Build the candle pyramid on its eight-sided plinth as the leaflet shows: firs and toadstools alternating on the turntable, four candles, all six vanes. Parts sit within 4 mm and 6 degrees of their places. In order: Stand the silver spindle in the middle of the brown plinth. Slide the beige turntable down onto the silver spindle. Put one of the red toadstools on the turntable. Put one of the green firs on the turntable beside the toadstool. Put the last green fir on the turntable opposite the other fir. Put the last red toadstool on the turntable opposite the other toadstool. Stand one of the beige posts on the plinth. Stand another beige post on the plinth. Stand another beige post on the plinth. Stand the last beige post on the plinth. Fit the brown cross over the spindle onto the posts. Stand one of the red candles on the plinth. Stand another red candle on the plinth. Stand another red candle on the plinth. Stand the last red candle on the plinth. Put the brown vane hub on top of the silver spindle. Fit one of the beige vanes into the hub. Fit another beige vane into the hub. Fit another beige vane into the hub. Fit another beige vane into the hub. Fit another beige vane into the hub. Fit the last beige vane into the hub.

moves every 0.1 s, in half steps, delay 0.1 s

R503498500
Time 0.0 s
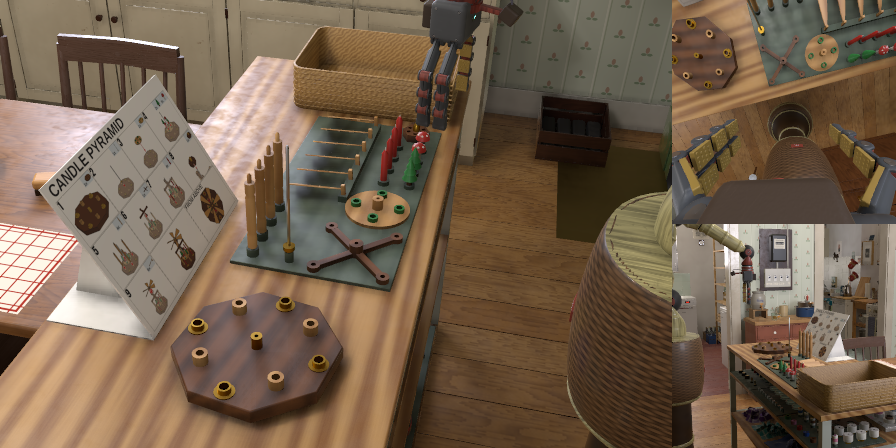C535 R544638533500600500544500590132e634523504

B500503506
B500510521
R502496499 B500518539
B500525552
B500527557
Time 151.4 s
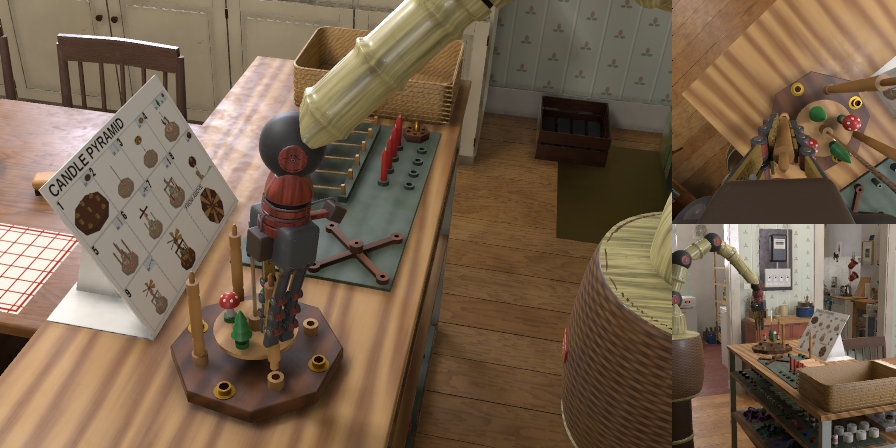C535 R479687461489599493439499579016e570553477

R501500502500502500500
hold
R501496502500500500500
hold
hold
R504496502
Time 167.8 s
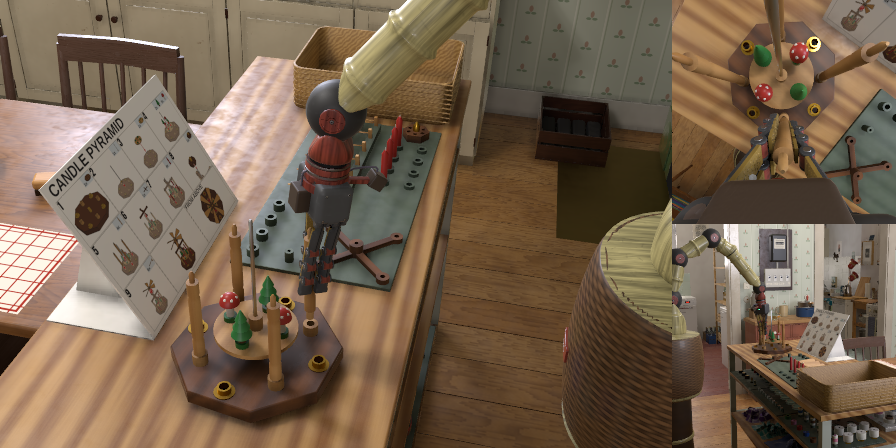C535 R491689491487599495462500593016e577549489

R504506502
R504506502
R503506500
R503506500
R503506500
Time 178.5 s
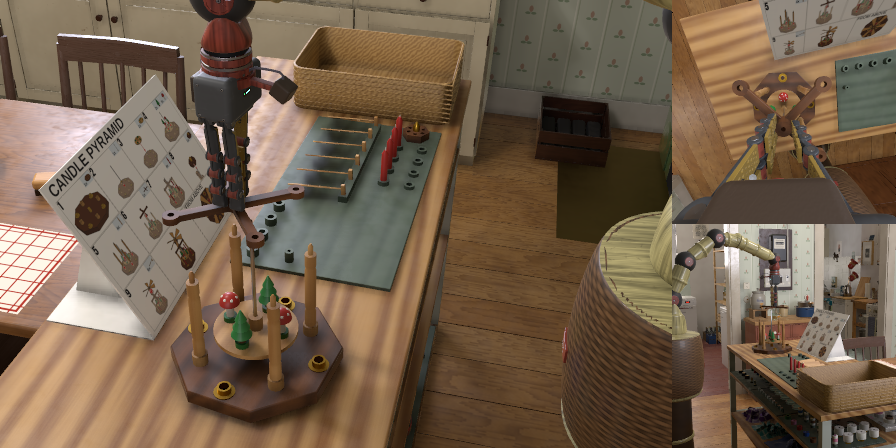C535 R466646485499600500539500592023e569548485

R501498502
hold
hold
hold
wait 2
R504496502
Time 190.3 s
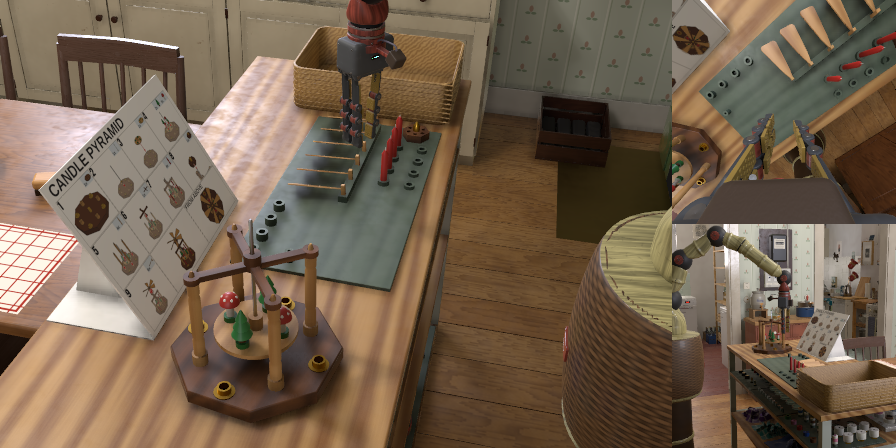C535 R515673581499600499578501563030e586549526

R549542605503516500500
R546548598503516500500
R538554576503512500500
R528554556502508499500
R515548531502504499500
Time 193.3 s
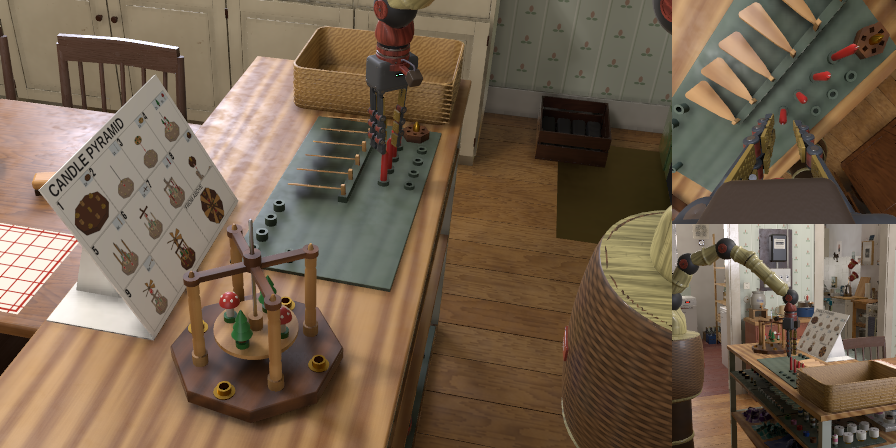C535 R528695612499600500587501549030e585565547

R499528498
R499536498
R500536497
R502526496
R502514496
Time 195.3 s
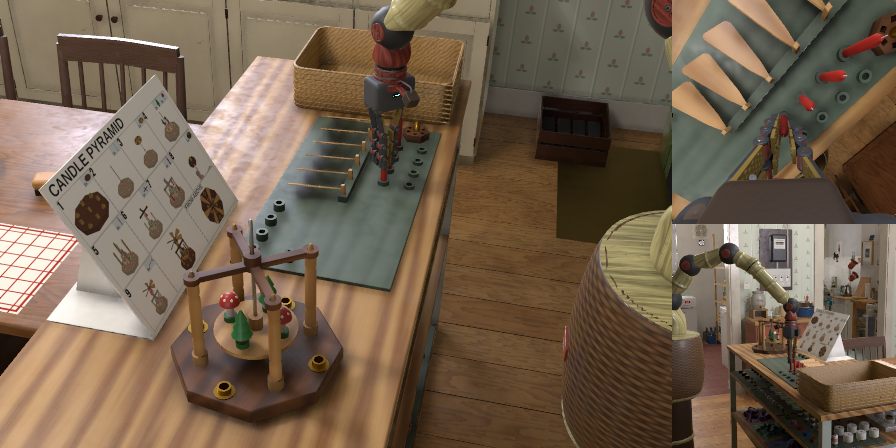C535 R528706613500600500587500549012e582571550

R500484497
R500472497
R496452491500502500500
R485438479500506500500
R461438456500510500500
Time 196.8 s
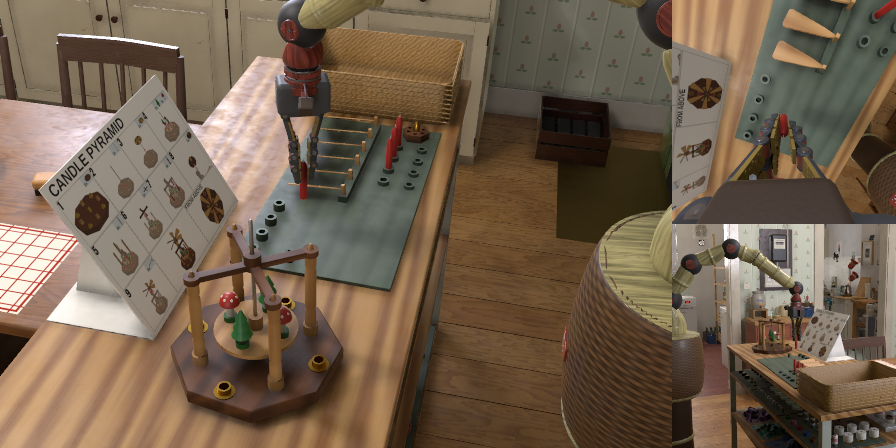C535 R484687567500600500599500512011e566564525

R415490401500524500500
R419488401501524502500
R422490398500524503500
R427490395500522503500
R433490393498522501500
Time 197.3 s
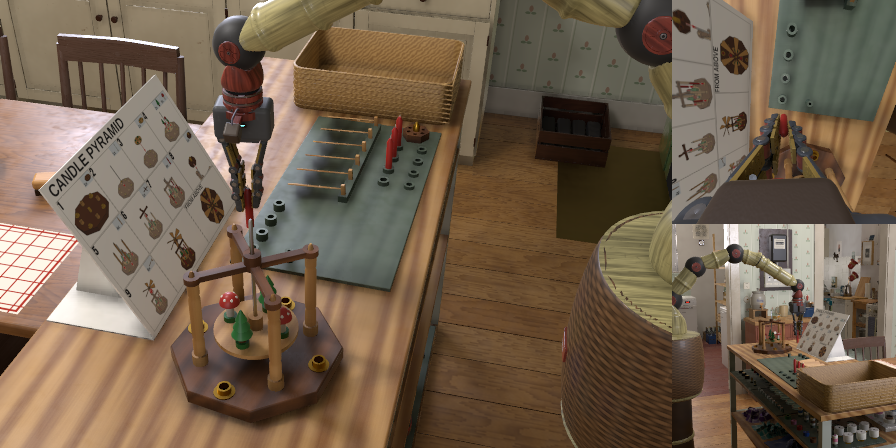C535 R462685540500600500599500490011e555570513

R443490386498524501500
R453490383498524501500
R467494378498522501500
R477500381500520503500
R487518399500516503500
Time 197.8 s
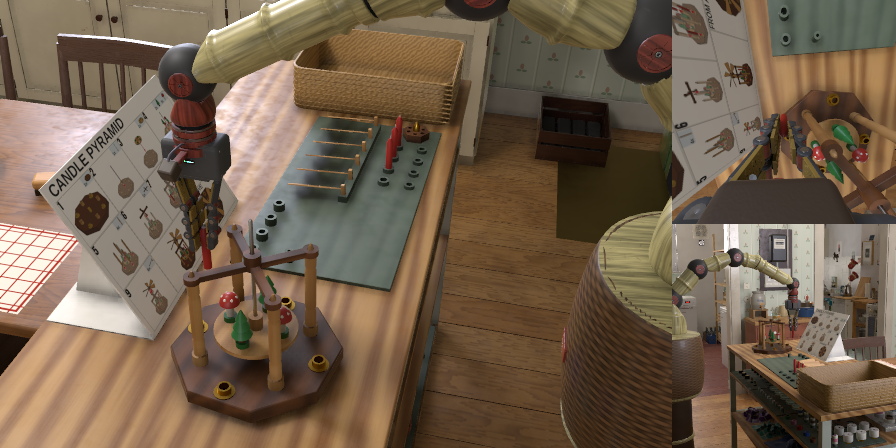C535 R449684508500600500595500469011e547575498

R491534423498512501500
R496540456497508500500
R497534482
R502520496498502501500
R504508499
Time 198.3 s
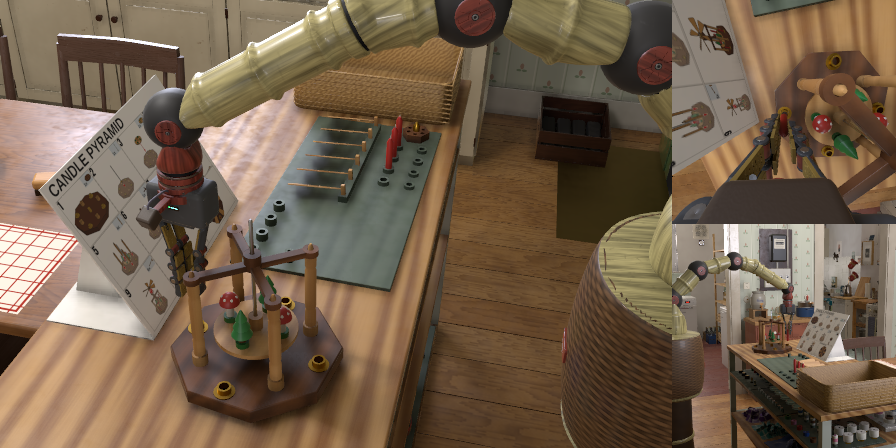C535 R446694493500600500592500461011e543580489

R506498501
hold
hold
hold
hold
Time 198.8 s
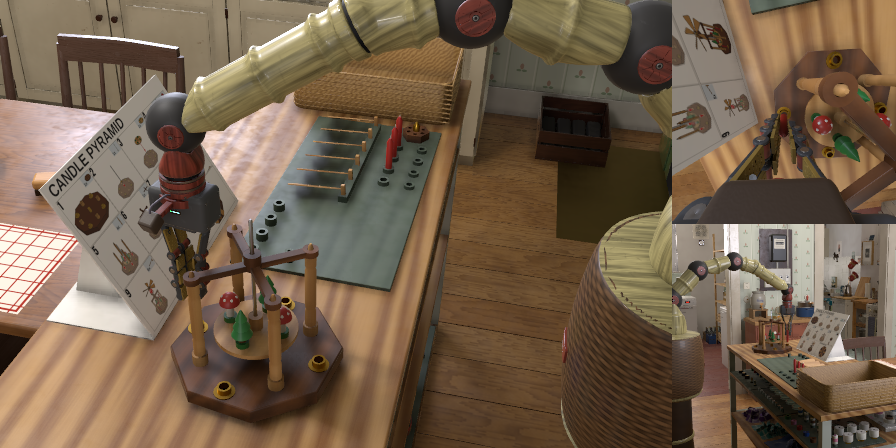C535 R447694493500600500592500461011e543580489

hold
R503496505
R505496507
hold
hold
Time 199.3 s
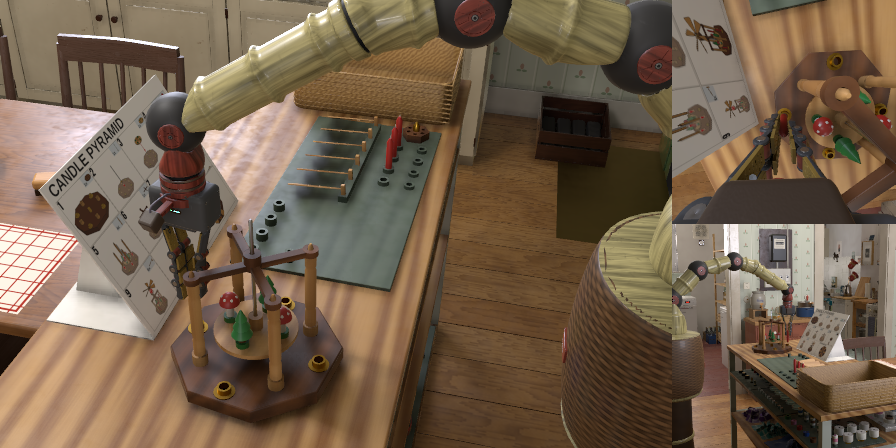C535 R447694493500600500592500461011e543580489

hold
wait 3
R503500498
R504504495
R504508495
R503508498
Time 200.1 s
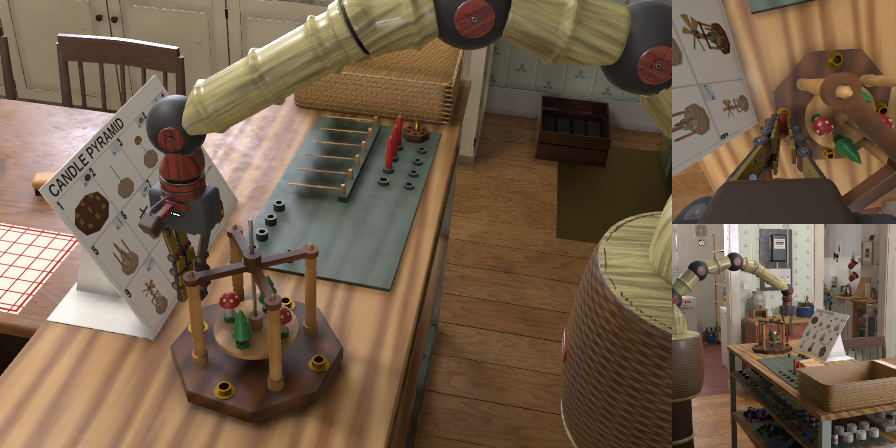C535 R447696492500600500592500461011e543580489

R504506502
R504502502
R504502502
R503504500
R503506500
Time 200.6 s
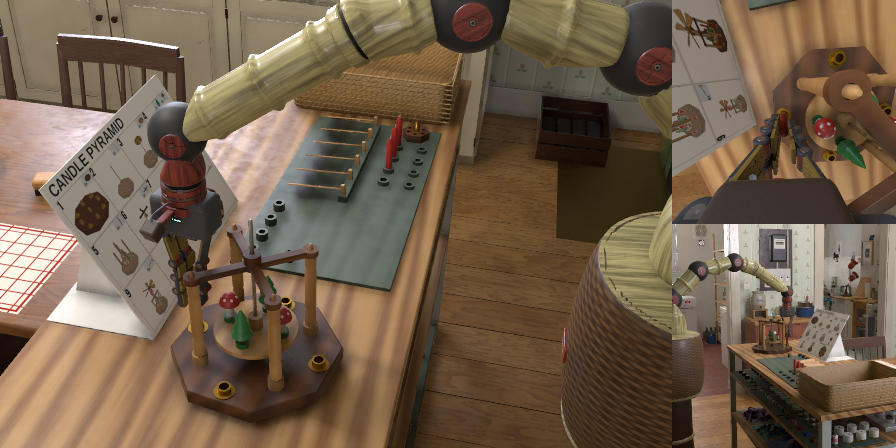C535 R447698492500600500592500461011e542581489

R503506500
hold
R504498502
hold
hold
R504500502
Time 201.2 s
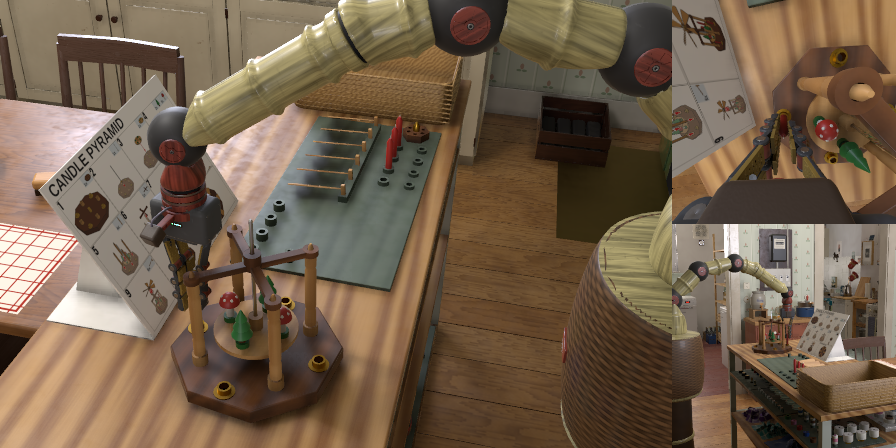C535 R447699492499600500592500461011e542582489

R503504500
R503504500
R503502500500500500519
hold
hold
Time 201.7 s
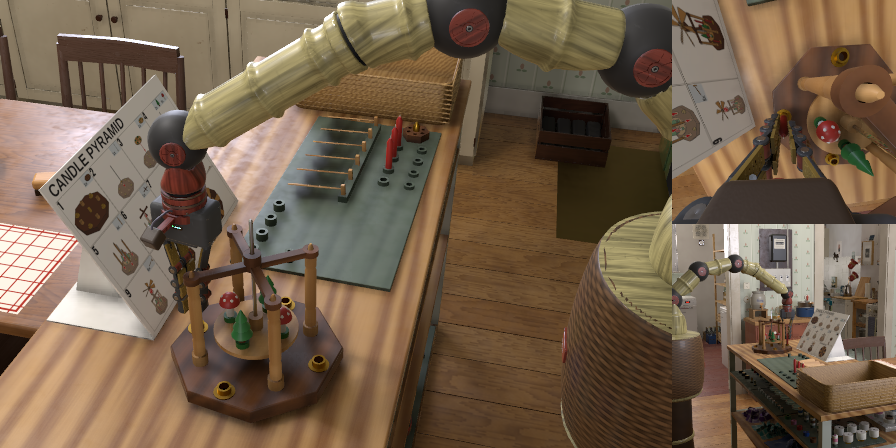C535 R447701492499600500592500461011e542583489

hold
hold
hold
hold
R504496502
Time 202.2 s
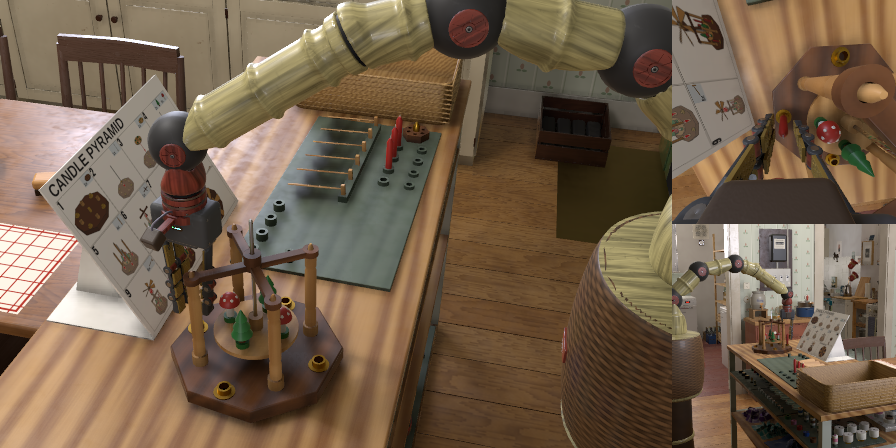C535 R447701492500600500592500461031e542583489

hold
hold
hold
R501486502
R503470500
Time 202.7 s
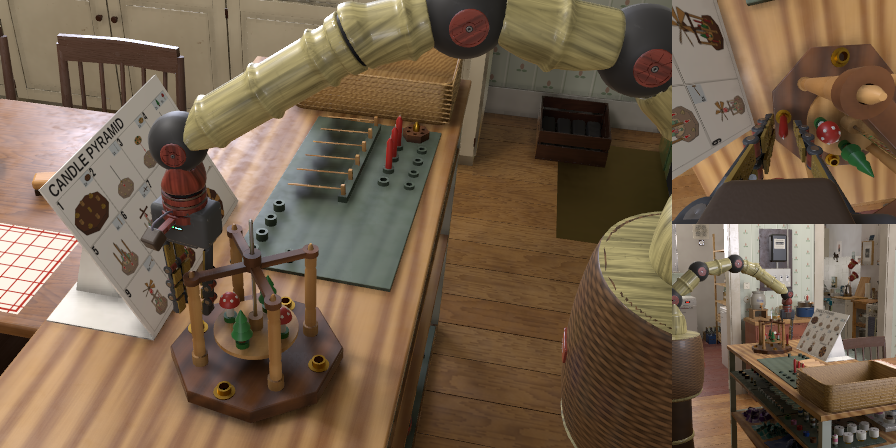C535 R447701492500600500592500461031e542583489

R503446500
R504426502
R502398503
R505382504
R510374515
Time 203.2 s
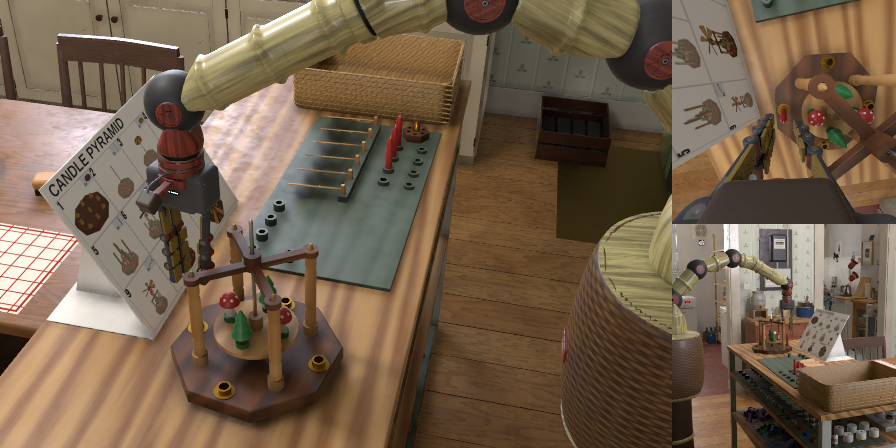C535 R447683492499600500592501461031e545575489

R520382528
R532402548500502500500
R546430568
R561464589499502498500
R568488601499502498500
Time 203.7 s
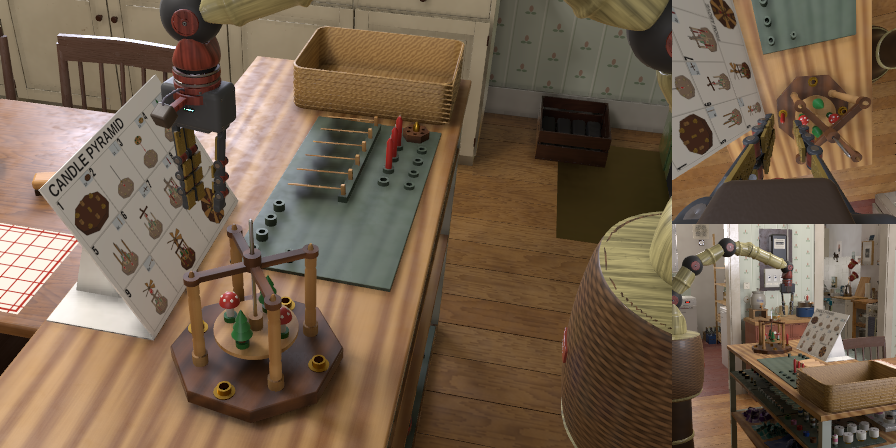C535 R454658504498600500592501460031e556561493

R571508606500504500500
R572518608
R574522607502502499500
R573522605502504499500
R571522606
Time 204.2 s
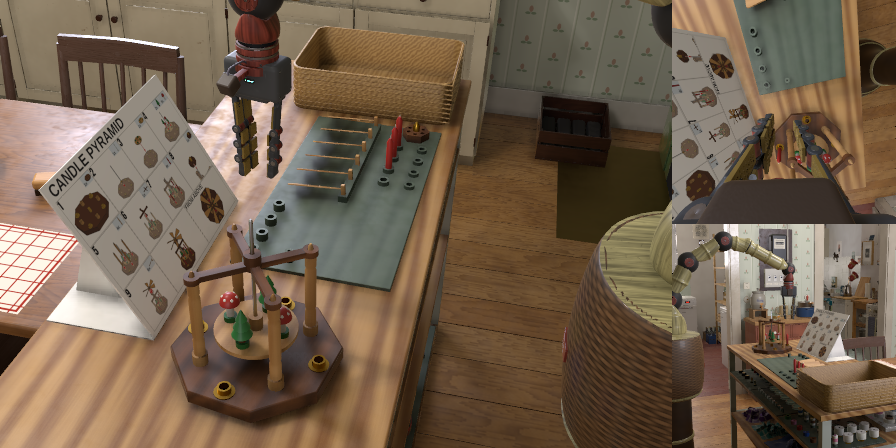C535 R473662533498600499591501458031e567553505

R572522608502502499500
R572522608502502499500
R571520606502504499500
R572522604
R572522604502502499500
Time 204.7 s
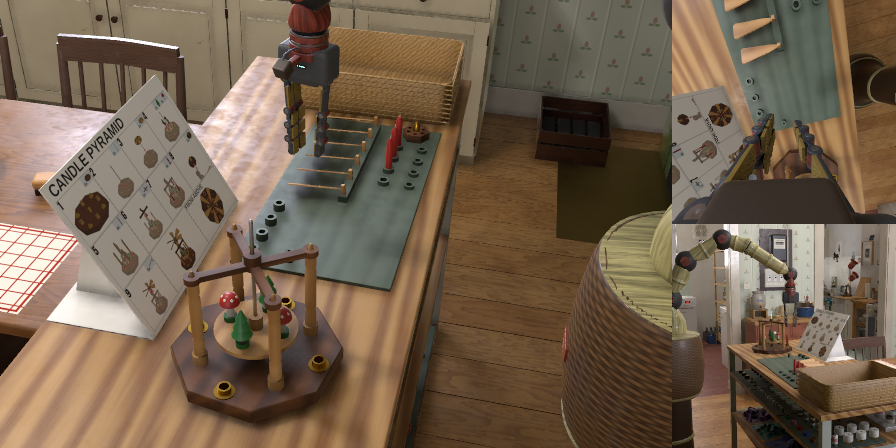C535 R491669562499600500589501455031e575552517

R572522604502504499500
R572522604
R572522604500502500500
R570522605500504500500
R570522605
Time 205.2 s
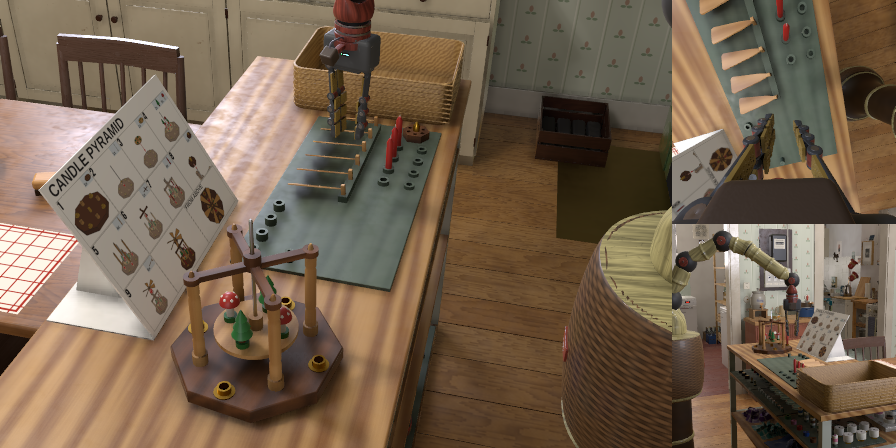C535 R510676591499600499588501453031e581554531

R571524602
R568528599503502500500
R565536594504504499500
R553544578
R539548558502502499500
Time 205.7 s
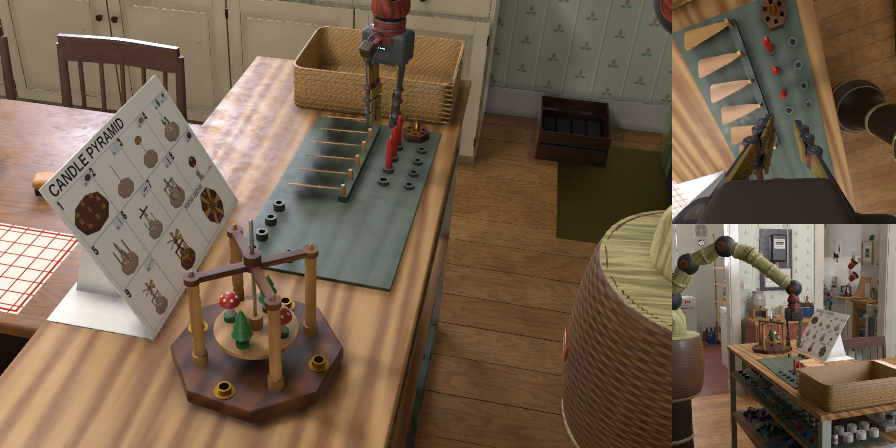C535 R527685618499600499587501450031e586562547

R523544533
R512534513
R506518501
R502506499
hold
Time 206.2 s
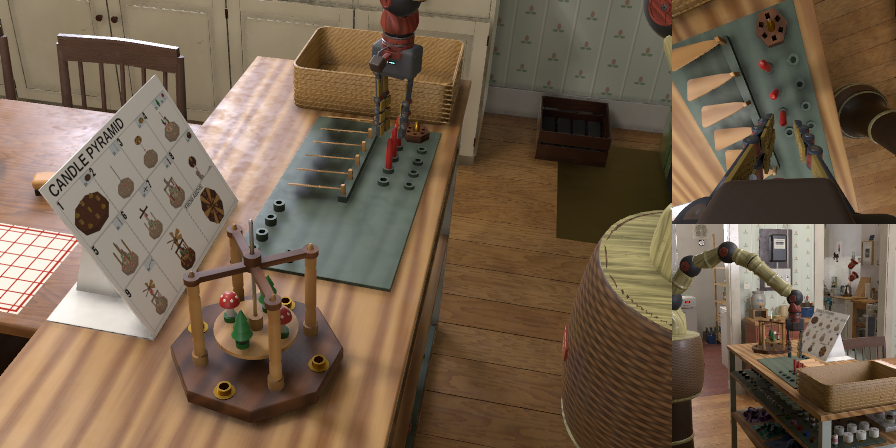C535 R532695626499600499586500450031e586569554

hold
hold
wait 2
R501496492
R500496490
hold
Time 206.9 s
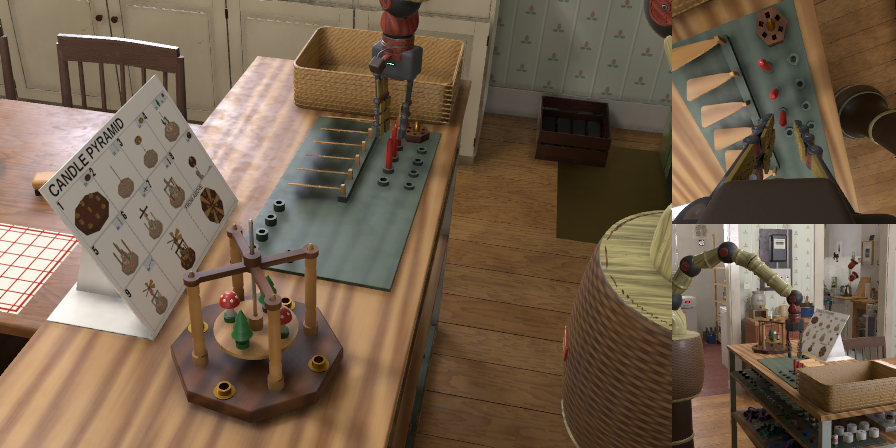C535 R531695625499600500586500450031e586569554

hold
hold
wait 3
R500504497
R500514497
R499528498
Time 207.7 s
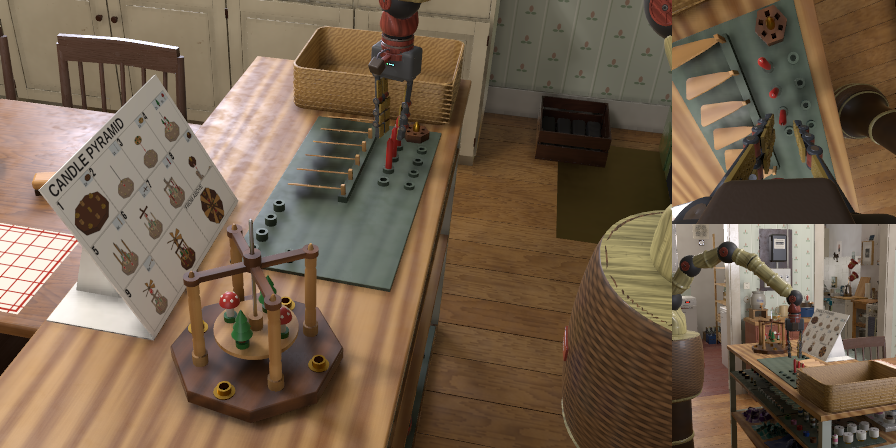C535 R531695625499600500586500450031e586570554

R500538500
R502536499
R500524497503500500500
R500512497
R502504496
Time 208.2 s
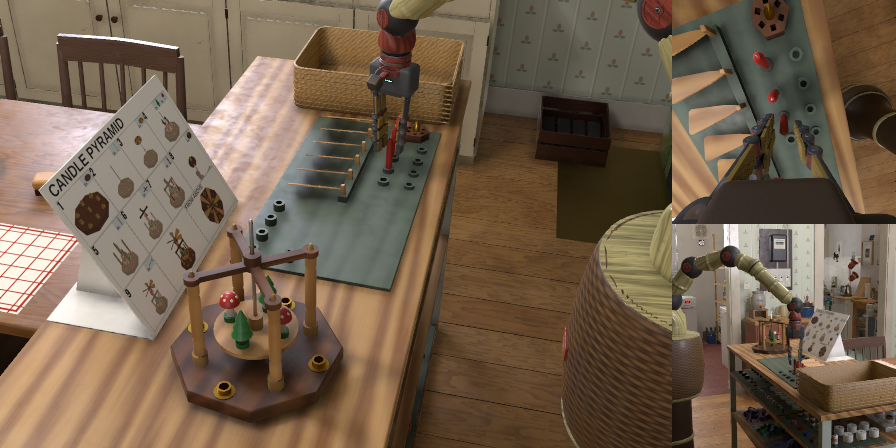C535 R531704625500600500586500450031e584575557

hold
hold
R502496499500502500470
hold
R500496497500500500500
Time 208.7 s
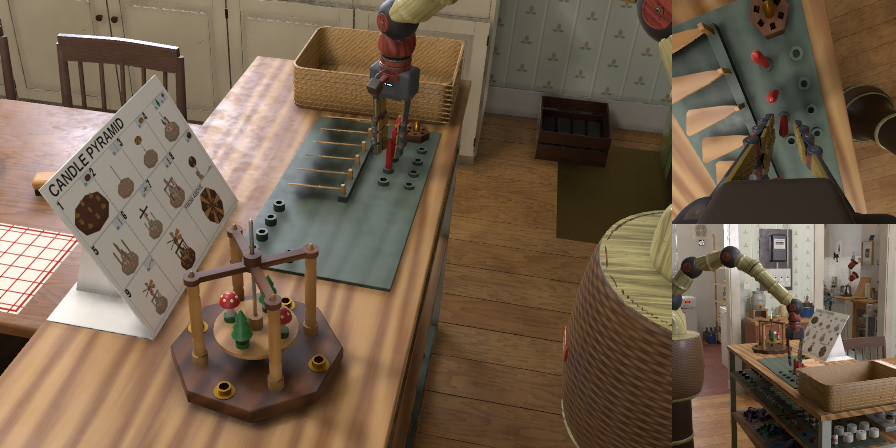C535 R531706625499600501586501450031e584575557

hold
R502496496
hold
hold
hold
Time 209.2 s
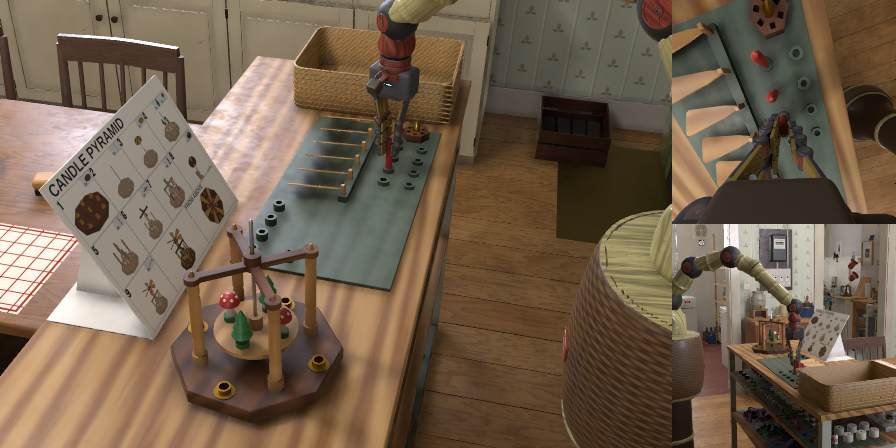C535 R531706625500600500586501449013e584575557

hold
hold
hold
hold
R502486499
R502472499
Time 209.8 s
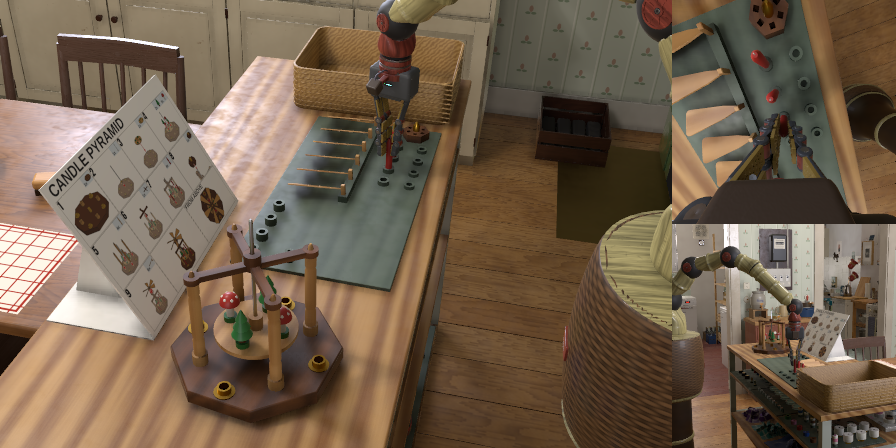C535 R531706625500600500586501449012e584575557

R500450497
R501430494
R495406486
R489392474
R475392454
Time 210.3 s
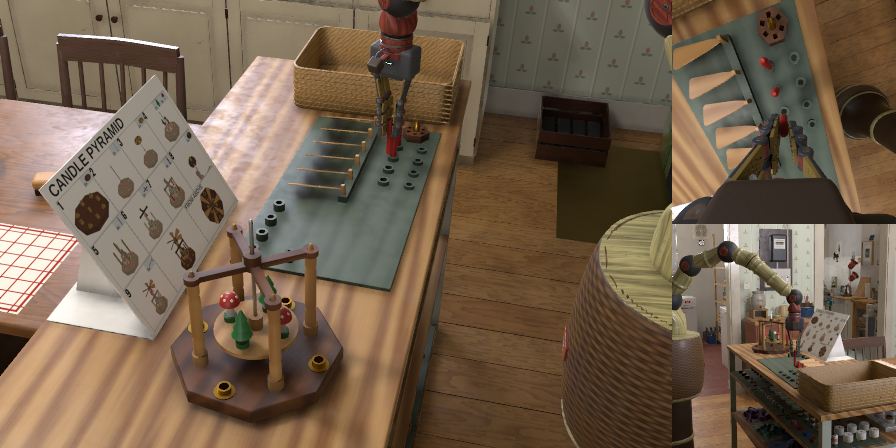C535 R530692624499600501586501449013e587567552

R462402434499502498500
R451424415
R443444403500502500500
R440462395498502501500
R439472391498502501500
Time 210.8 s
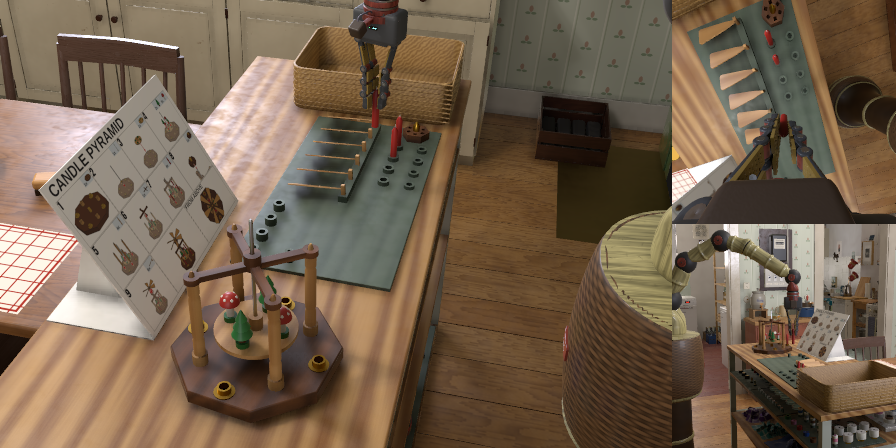C535 R521670609500600501586501448012e587554538

R439480391497502500500
R438480392497504500500
R438478392
R438478389500502500500
R438478389501502502500
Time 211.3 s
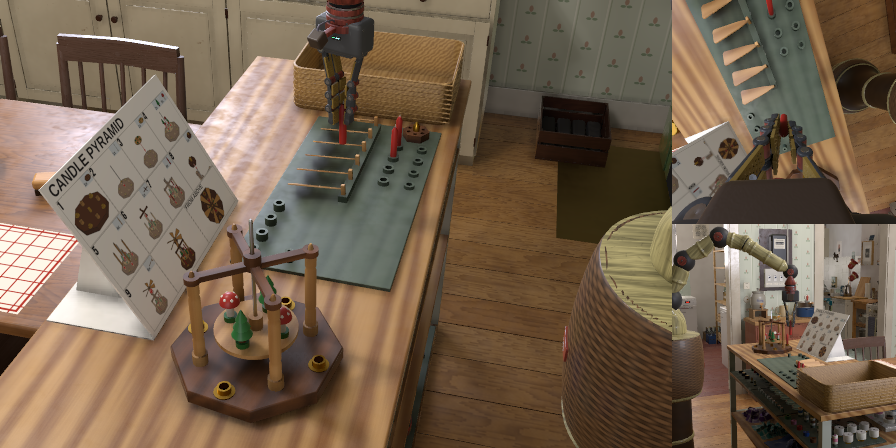C535 R503664577500600501584500446012e582549523

R439478391
R438478392498502501500
R438478392498504501500
R439478394
R440478393498502501500
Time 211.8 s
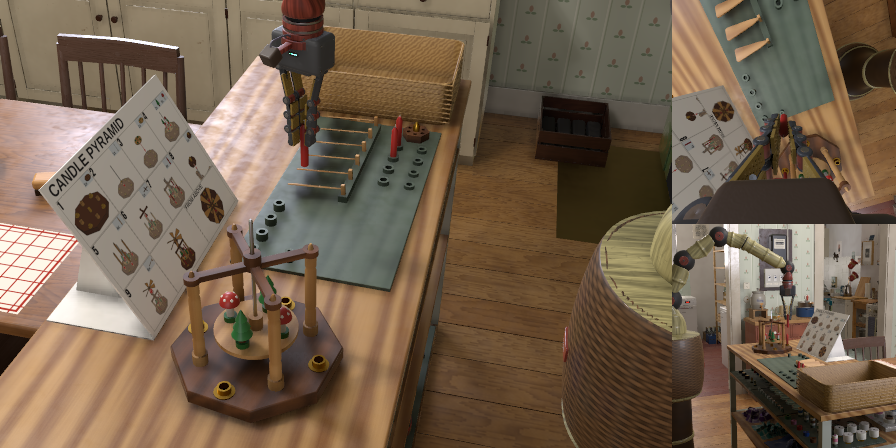C535 R488659551500600501583501444012e576548510

R444478390498502501500
R446478391498502501500
R451478390498504501500
R454478388
R460478386498502501500
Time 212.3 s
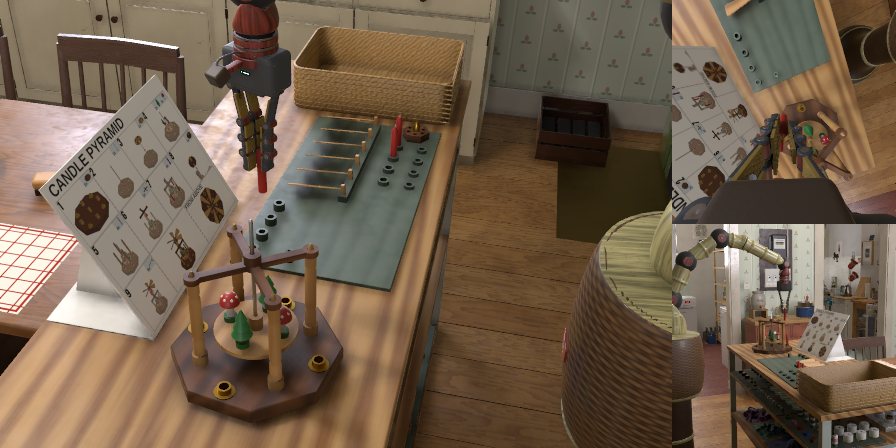C535 R471653518500600501581501442012e569549498

R464478385498502501500
R472478382498502501500
R479480382498502501500
R491488381498502501500
R496500385498502501500
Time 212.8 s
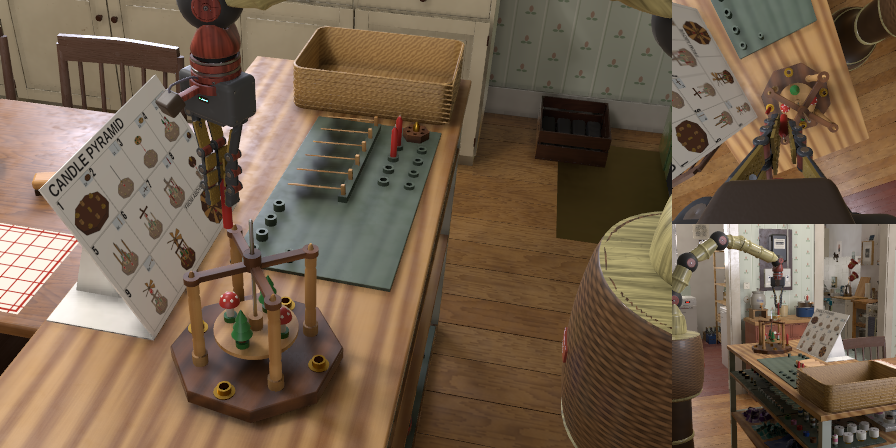C535 R462649486500600501580501440012e564552485

R498522398
R499550417498502501500
R501582443
R502604464
R503618483
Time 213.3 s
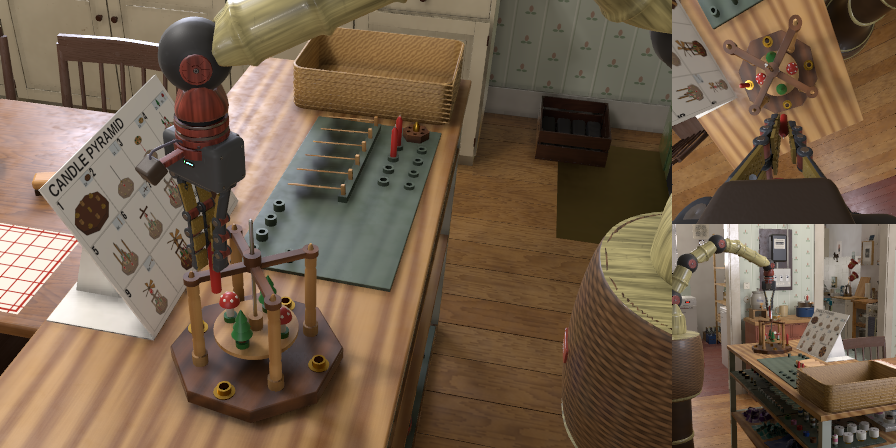C535 R461656461499600501579501439012e561556474

R504616495
R504604502
R505584504
R505560504
R503538505
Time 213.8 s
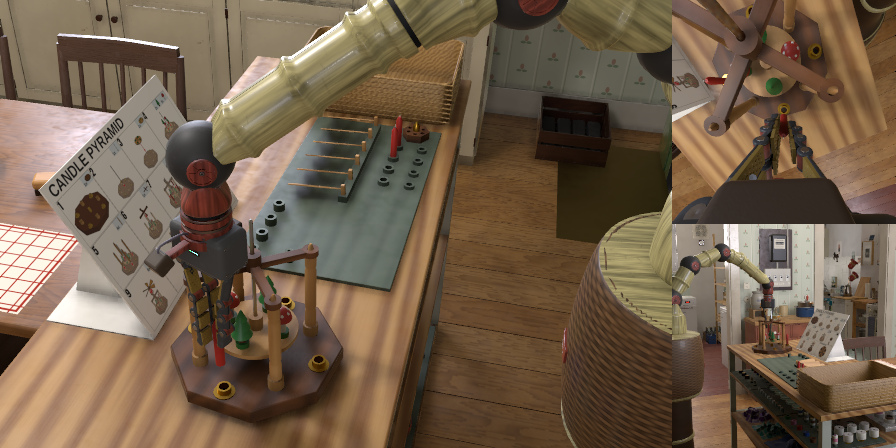C535 R460688457500600501579501439012e553568471

R503522505
R504510502
R501500502
hold
hold
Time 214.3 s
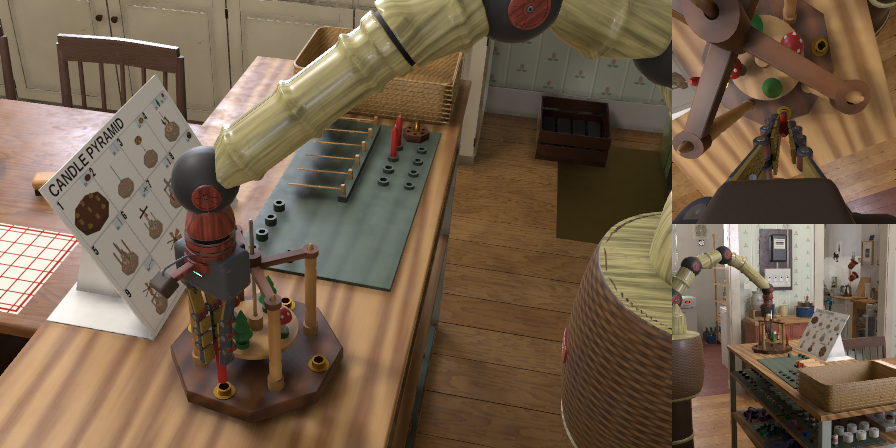C535 R460695458499600501579501439012e551571471

hold
hold
R504496502
R503496505
R505496507
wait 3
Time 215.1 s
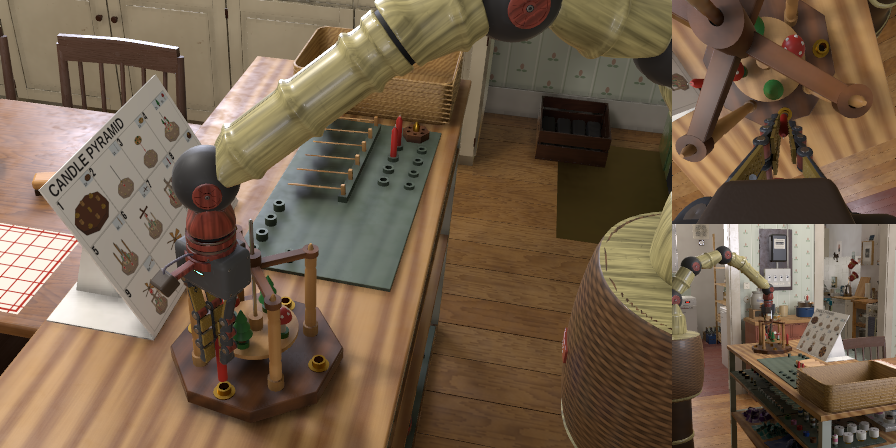C535 R461695458499600501579501439012e551571472

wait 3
R504498499
R503502498499502498500
R503506498
R503506500500500500500
R504506502
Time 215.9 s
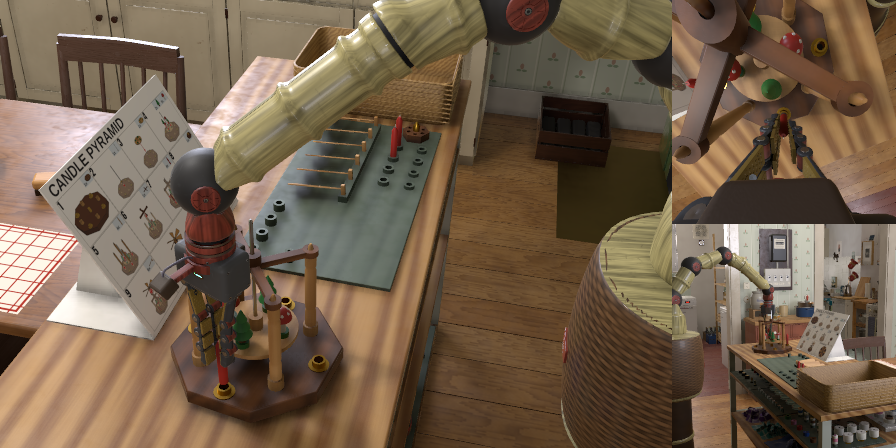C535 R461696458500600500579500438012e550572471

R504504502
R504502502
R503504500
R503506500
R504506502
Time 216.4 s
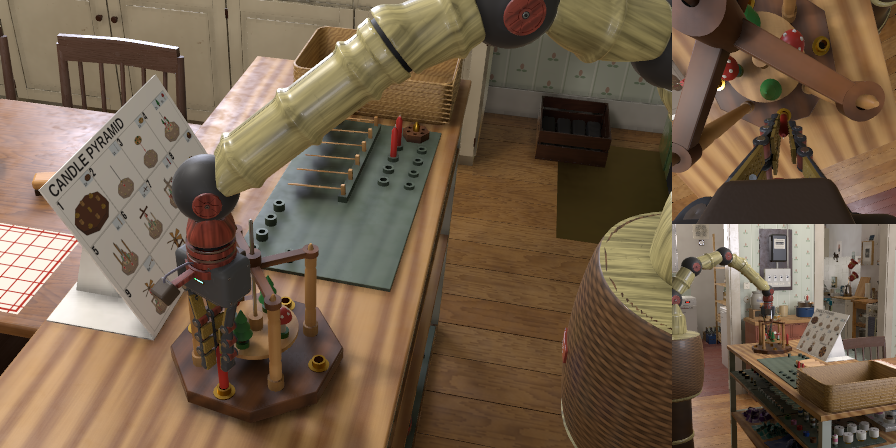C535 R461698458500600501579501438012e550573471

R504502502
hold
hold
R503500500
R501504502
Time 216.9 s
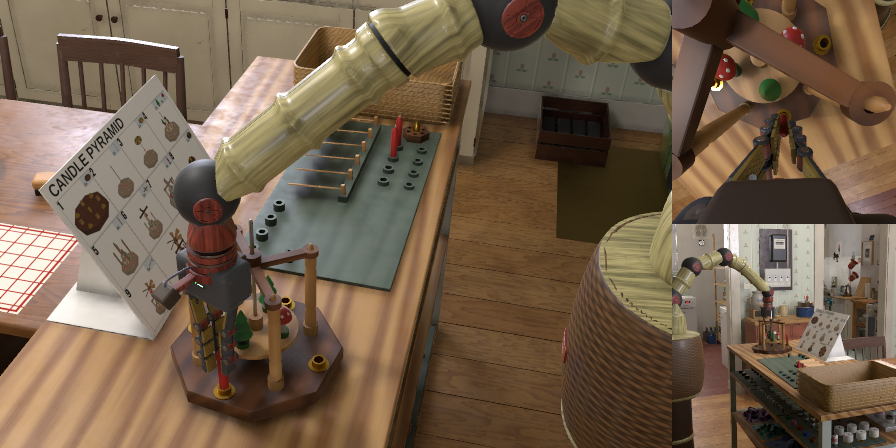C535 R461699458500600501579501439012e550573471

R501504502
R502502503500500500518
R504498502
hold
hold
